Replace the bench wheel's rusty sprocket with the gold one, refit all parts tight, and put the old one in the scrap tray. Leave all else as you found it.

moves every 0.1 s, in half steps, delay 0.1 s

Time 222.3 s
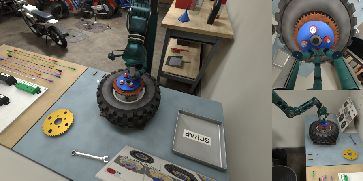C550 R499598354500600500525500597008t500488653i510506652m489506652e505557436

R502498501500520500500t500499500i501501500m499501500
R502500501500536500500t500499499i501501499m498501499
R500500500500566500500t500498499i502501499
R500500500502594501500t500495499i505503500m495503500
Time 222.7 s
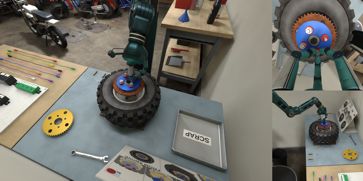C550 R499598355501600500546500589012t500485653i512507652m487507652e506556435

R500500500502604501500t500494499i505503500
R501500498500606500500t500495500
R501500498500608500500t500498500
R501498498502606501500
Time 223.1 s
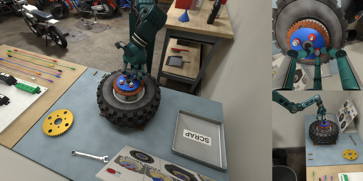C550 R500598355501600500596499529024t500479652i517510652m483510652e510550427

R498498499502606501500t500501500
R498498499502602501500
R498498499502578501500
R499498502500550500500
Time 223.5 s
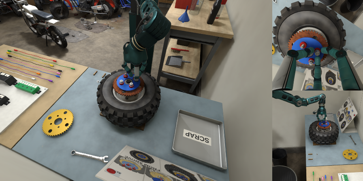C550 R500598354500600500589500455024t500480652i517510652m483510652e511535413

R499500502500528500500
R500500500500514500500
hold
hold
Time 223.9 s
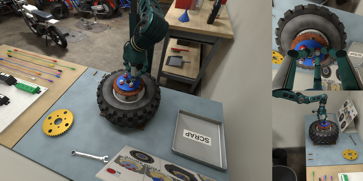C550 R499598355500600500579500438024t500480652i517510652m483510652e510528408

Rt500502500i498499500m502499500
R500500500500496500500t500504500i496498500m504498500
R500500500500494500500t500504500
R500500500500494500500t500504500i496498500m504498500
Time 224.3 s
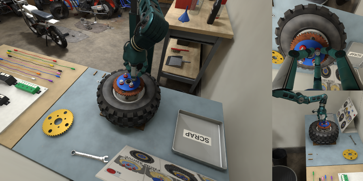C550 R499598355500600500580500439018t500483652i515509652m485509652e510528409

Rt500504500i496498500m504498500
R502502501500494500500t500504500i496498500m504498500
R500500500500488500500t500500501i496497500m500500501
R500500500500474500500t500506497i492495495m508495495
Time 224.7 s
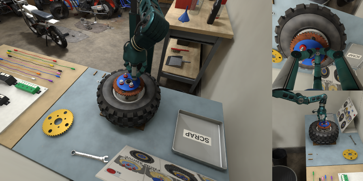C550 R499598355500600500582500443012t500486653i512507653m487507653e510529409

R500502500500440500500t500513493i483490489m518490489
R500502500498408499500t500514492i483490488m518490488
R500500500498394499500
R502500501500392500500t500515492i482489488m518489488
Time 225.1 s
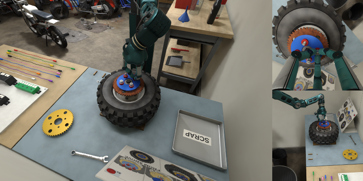C550 R499598354501600500600499492008t500488652i510506652m489506651e511540417

R502500501500392500500t500516491i480488486m520488486
R500500500500390500500t500517490i479488485m521487485
R500500503497390500500
R500498503497396500500
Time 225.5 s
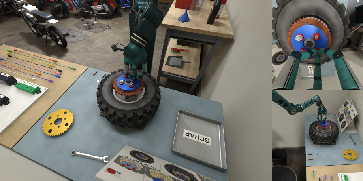C550 R499598354500600501573499569007t500488651i510506652m490506651e509552429

R500498500500422500500
R500500500500450500500
R500498500498472499500
R500498500498486499500
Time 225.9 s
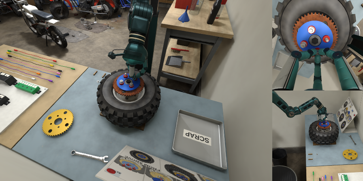C550 R499598354500600500528500596007t500488651i510506651m490506651e506557435

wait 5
R502498501
hold
hold
R502496501501502498500t500509496i489493494m511493494
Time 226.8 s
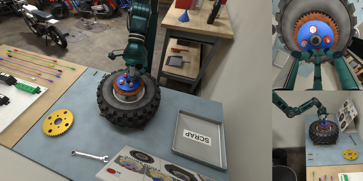C550 R499598354500600500525500597007t500488651i510506651m490506651e505557436

R500496500500508500500t500499500i499500500m501500500
R500498500500520500500i501500500m499500500
R502498501500536500500t500499499i501501499m499501499
R502500501502566501500t500499499i501501499m499501499
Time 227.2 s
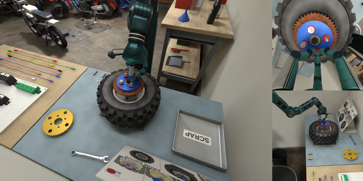C550 R499597355501600500536500593011t500486652i512507652m488507652e505557435

R500502500502594501500t500498500i502501500m498501500
R500500500502604501500t500496500i503502500m497502500
R500500500500606500500
R501500498500606500500t500498500i502501500m498501500
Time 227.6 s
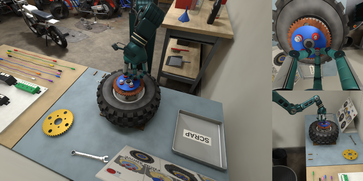C550 R499597355501600500587499549017t500482652i514508652m486508651e509552429

R501500498502606501500i502501500
R498498499502608501500i502501501m498501501
R498498499500602500500t500499501
R498498499500578500500
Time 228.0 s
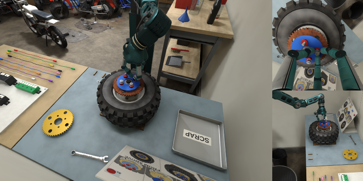C550 R500597355501600500595499470021t500481652i516509652m484509652e511540417

R499498502502550501500
R499500502500528500500
R500500500500514500500
hold
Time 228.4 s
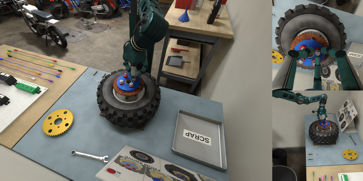C550 R499598355500600500579500439023t500480653i517510653m483510652e510529409

hold
R500500500
hold
hold
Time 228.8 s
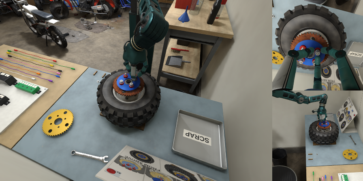C550 R499597355500600500579500438023t500480653i517510653m483510652e510528409

R500500500500498500500t500503500i497498500m502499500
R500500500500496500500t500506500i495497500m504498500
R500500500500496500500
R502500501501496498500t500506500i495497500m504498500
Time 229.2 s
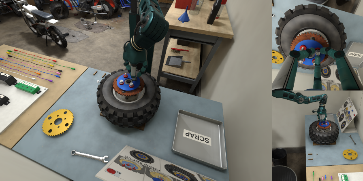C550 R499597355500600500580500440016t500484653i514508653m486508652e510528409

R502500501500494500500t500505500i495497500m504498500
R500500500500494500500t500501500i497498500m501500500
R500502500500488500500t500507496i490494494m509495495
R500502500500474500500t500515491i482490487m518489488
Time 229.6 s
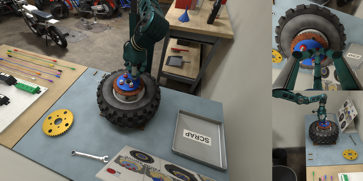C550 R499597355500600500582500443011t500487653i512507654m487508653e510529410

R501502498498440499500t500517490i479488485m521488486
R501500498498408499500
R500498500500394500500t500517491i480488486m520488487
R501500498499392502500t500518490i478487484m522487485
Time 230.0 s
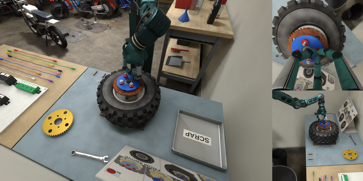C550 R499598355501600500600499492007t500488652i510506652m489507652e511540417

R503500500497390500500
R502500501498390499500
R502500501498390499500t500518489
R502500501498396499500
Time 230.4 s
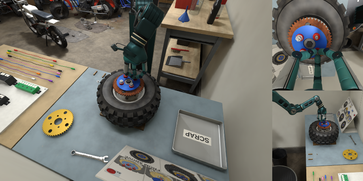C550 R499598355500600501573499569007t500488652i510506652m489506652e509552430

R502498501498422499500
R502498501498450499500
R502500501498472499500
R502500501498486499500
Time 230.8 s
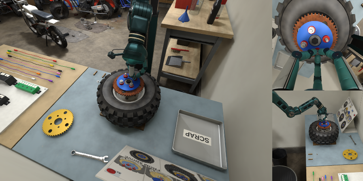C550 R499598354500600500529500596007t500489652i510506652m489506652e505557435

R502498501500494500500
hold
hold
R502498501501504498500t500509495i488493493m511493493
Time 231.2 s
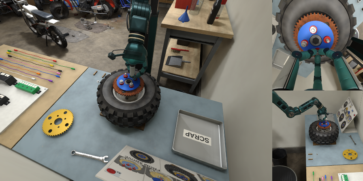C550 R499598354500600500525500597007t500489652i510506652m489506652e505557436

R502498501501510498500t500499500i499500500m501500500
R502498501500520500500i501500500m499500500
R502500501499536502500t500499500i501501500m499501500
R502500501500566500500t500499499i501501499m498501499
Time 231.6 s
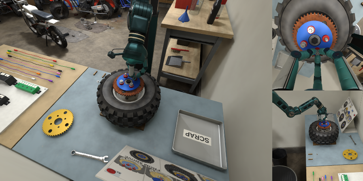C550 R499597355500600500536500593011t500486652i511507653m488507652e505556435

R502500501501592498500t500498499i502501499
R500500500502604501500t500495499i506503499m496502500
R501500498502606501500t500495500i505503500m496502501
R501500498500606500500i504502501
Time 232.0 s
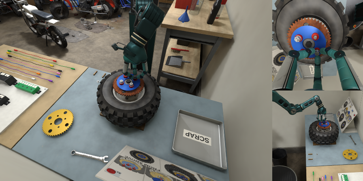C550 R499597355501600500587499549019t500482652i515509651m485509651e509552429

R500500497502606501500t500499501
R498498499502608501500
R498498499502602501500
R498498499502578501500
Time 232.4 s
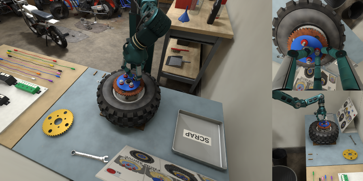C550 R500598355501600500595499470024t500479653i518510653m483510652e511540417

R500498500500550500500
R500500503500528500500
R499500502500514500500
hold
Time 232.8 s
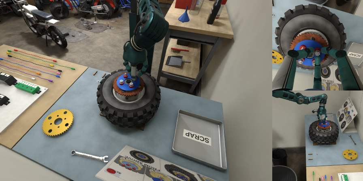C550 R499597355500600500579500439024t500480653i518510653m483510652e510529409

R500500500
hold
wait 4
R500502500
hold
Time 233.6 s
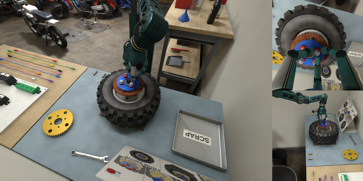C550 R499597355500600500579500438024t500480653i518510653m483510652e510528409

hold
hold
R500498500500498500500t500506500i496497500m504498500
R500498500500496500500
R500500500500496500500t500506500i495497500m504498500
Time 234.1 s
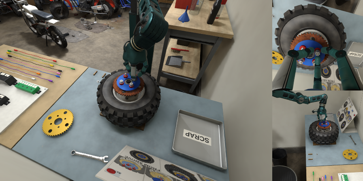C550 R499597355500600500579500439022t500481653i517510653m484509652e510528409

R500500500500496500500t500506500i495497500m504498500
R500500500500496500500t500506500i495497500m504498500
R500500500500494500500t500502499i498499499m501500500
R500502500500486500500t500508495i490494493m510494494
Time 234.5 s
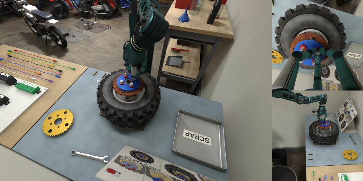C550 R499597355500600500581500441011t500487654i512507654m487507653e510529409

R500502500500474500500t500515491i481489487m518489488
R501500498500442500500t500519488i476486483m524486483
R501500498500408500500i477487484m523487484
R502498501498394499500t500518489m522488485
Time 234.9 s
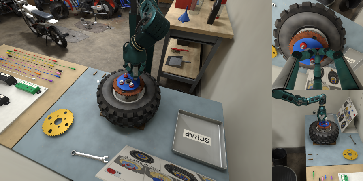C550 R499598355501600501593500463007t500489652i510506652m489506652e511536414

R502498501498390499500
R502500501499390502500
R502500501497392500500
R502500501498392499500
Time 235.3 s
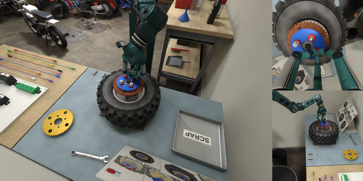C550 R499598354500600501590499543007t500489652i510506652m489506652e510550427

R502500501498394499500
R502498501498420499500
R502498501498450499500
R502500501498472499500
